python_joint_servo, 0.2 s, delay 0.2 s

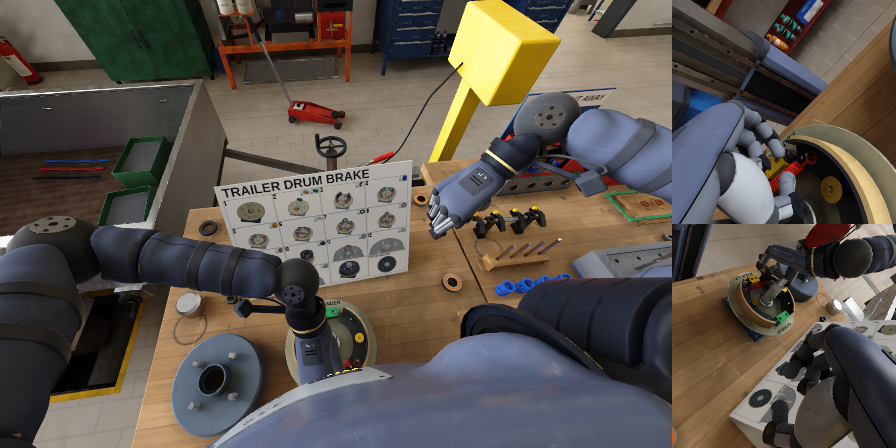R joints 112 98 -113 128 122 -78 -73, 291 -311 1090, 0 0 -100, -18 98 0, 13, tips 18 27 106, 17 66 107, 6 43 74, -10 41 66, -21 39 59. L joints 74 11 -111 120 102 -64 -96, 163 -13 936, -5 -21 -98, 97 -24 0, 7, tips 18 -31 106, 18 -62 108, 7 -43 74, -10 -40 64, -21 -39 58. Torso joints 800. Base. Head -19 56. Camera 117 -24 1499, 53 -18 -83, -33 -95 0
right.servo_j([1.954, 1.708, -1.974, 2.242, 2.126, -1.363, -1.266])
right.gripper.move(0.013)
right.move_thumb(0.018, 0.027, 0.106)
right.move_index(0.017, 0.066, 0.107)
right.move_middle(0.006, 0.043, 0.074)
right.move_ring(-0.010, 0.041, 0.066)
right.move_little(-0.021, 0.039, 0.059)
left.servo_j([1.289, 0.192, -1.942, 2.101, 1.776, -1.112, -1.674])
left.gripper.move(0.007)
left.move_thumb(0.018, -0.031, 0.106)
left.move_index(0.018, -0.062, 0.108)
left.move_middle(0.007, -0.043, 0.074)
left.move_ring(-0.010, -0.040, 0.064)
left.move_little(-0.021, -0.039, 0.058)
torso.move(0.800)
base.move(0.000, 0.000, 0.000)
head.move(-0.333, 0.978)

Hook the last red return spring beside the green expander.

right.servo_j([1.953, 1.707, -1.975, 2.244, 2.125, -1.361, -1.264])
right.move_thumb(0.017, 0.027, 0.106)
left.servo_j([1.418, 0.382, -1.829, 2.244, 1.864, -1.078, -1.441])
left.move_ring(-0.010, -0.040, 0.066)
left.move_little(-0.021, -0.039, 0.059)
head.move(-0.331, 0.978)
